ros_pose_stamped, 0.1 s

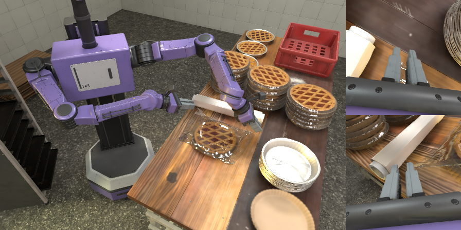R 336 396 47, 3 94 -34, 100 -4 0, 15. L 556 613 51, 28 58 -77, 91 -42 1, 15. Camera 1113 77 792, -69 20 -70, 29 96 0
right_pose: {position: {x: 0.3362, y: 0.3957, z: 0.0467}, orientation: {x: -0.591, y: -0.568, z: -0.411, w: 0.399}}
right_gripper: {position: 0.0146}
left_pose: {position: {x: 0.5562, y: 0.6132, z: 0.0514}, orientation: {x: -0.792, y: -0.507, z: -0.289, w: 0.179}}
left_gripper: {position: 0.0150}

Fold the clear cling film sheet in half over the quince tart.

right_pose: {position: {x: 0.3375, y: 0.3966, z: 0.0494}, orientation: {x: -0.591, y: -0.565, z: -0.416, w: 0.399}}
right_gripper: {position: 0.0116}
left_pose: {position: {x: 0.5558, y: 0.6116, z: 0.0570}, orientation: {x: -0.792, y: -0.507, z: -0.289, w: 0.179}}
